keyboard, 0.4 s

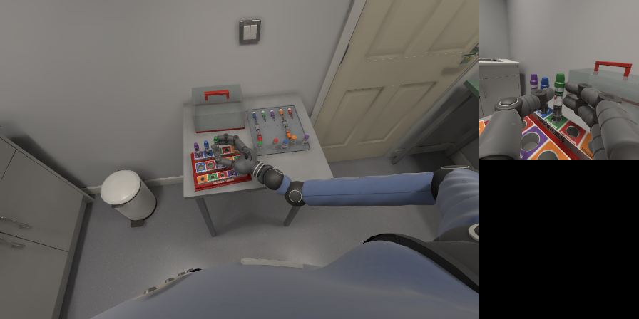R -87 726 534, -80 0 60, 60 -1 80, 17, tips 0 -20 176, 15 20 178, -15 19 178. Base. Head -8 57. Camera 1672, 0 84 54, 100 0 0

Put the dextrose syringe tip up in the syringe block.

> f8 s1 x15
